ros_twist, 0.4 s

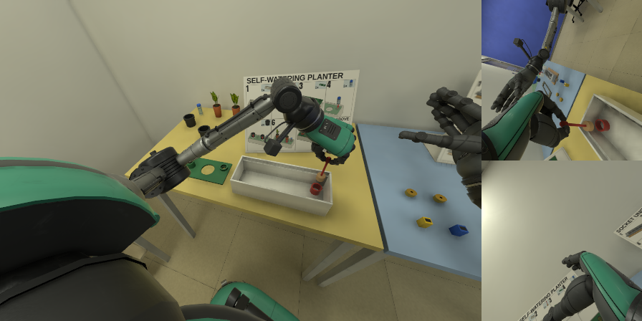R 575 -101 285, 27 95 14, 86 -31 42, 96, tips 15 -12 123, 21 106 124, 4 106 125, -13 107 122, -28 104 102. L 495 30 166, 43 -7 -90, 8 100 -4, 1, tips 15 -35 124, 16 -57 125, 6 -45 63, -10 -43 56, -22 -42 51. Base. Head 32 38. Camera 134 46 480, 56 42 -71, 53 -84 -8

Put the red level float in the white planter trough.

right_twist: {linear: {x: 0.000, y: 0.000, z: 0.000}, angular: {x: 0.00, y: 0.00, z: 0.00}}
right_gripper: {position: 0.096}
right_thumb: {thumb_x: 0.000, thumb_y: 0.000, thumb_z: 0.000}
right_index: {index_x: 0.000, index_y: 0.000, index_z: 0.000}
right_middle: {middle_x: 0.000, middle_y: 0.000, middle_z: 0.000}
right_ring: {ring_x: 0.000, ring_y: 0.000, ring_z: 0.000}
right_little: {little_x: 0.000, little_y: 0.000, little_z: 0.000}
left_twist: {linear: {x: -0.027, y: 0.003, z: -0.079}, angular: {x: -0.03, y: -0.31, z: 0.00}}
left_gripper: {position: 0.000}
left_thumb: {thumb_x: 0.000, thumb_y: 0.000, thumb_z: 0.000}
left_index: {index_x: 0.000, index_y: 0.000, index_z: 0.000}
left_middle: {middle_x: 0.000, middle_y: 0.000, middle_z: 0.000}
left_ring: {ring_x: 0.000, ring_y: 0.000, ring_z: 0.000}
left_little: {little_x: 0.000, little_y: 0.000, little_z: 0.000}
cmd_vel: {linear: {x: 0.000, y: 0.000}, angular: {z: 0.000}}
head: {pan: 0.00, tilt: 0.00}
